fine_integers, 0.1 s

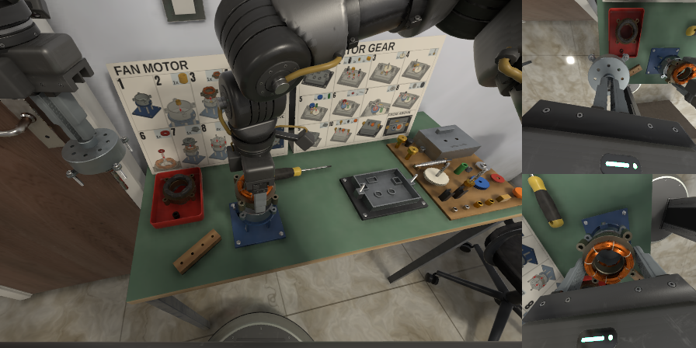R 398 12 142, 0 0 -100, -98 -21 0, 84. L 388 269 301, 0 0 -100, -2 -100 0, 7. Base. Head 0 50. Camera 128 0 509, 64 0 -77, 0 -100 0
39773,1192,14166,24442,-19713,-7,8377,38762,26946,30118,31370,-361,45,736,0,0,0,-10,8731

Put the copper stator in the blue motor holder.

39687,1206,13651,24456,-19723,4,7375,38676,26943,30296,31370,-353,64,0,-1,0,-2,-9,8727
